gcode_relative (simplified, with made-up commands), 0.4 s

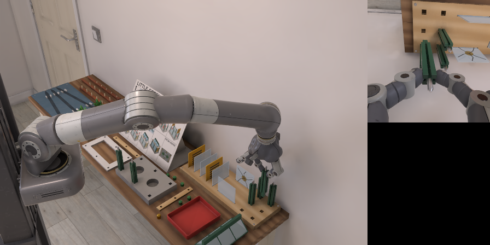R 802 -171 1060, 17 15 -97, -40 92 7, 12, tips 0 -19 175, 30 105 172, 0 17 178, -30 102 173. Camera 222 -1130 2026, 23 79 -57, 96 -29 -2

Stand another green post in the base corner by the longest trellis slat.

G91 G1 X-42.9 Y50.4 Z47.6 A0.0 B0.0 C0.0 S0.1
M100 (ring) 0.0 -1.4 0.1
